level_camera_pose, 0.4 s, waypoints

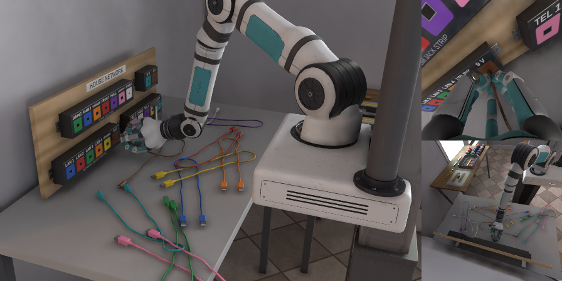R -258 645 1407, -88 37 31, 35 93 -12, 5, tips 0 -9 145, 9 -2 146, 6 8 146, -7 10 146, -10 -4 146. Base. Camera 707, 1 41 91, 100 -3 0
R435661602412537531535593488005t500500500i500500500m500500500r500500500l500500500 B500500500

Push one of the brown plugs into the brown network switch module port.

R435661602413538530536593488045t500534471i457513451m474464452r526463451l542514452
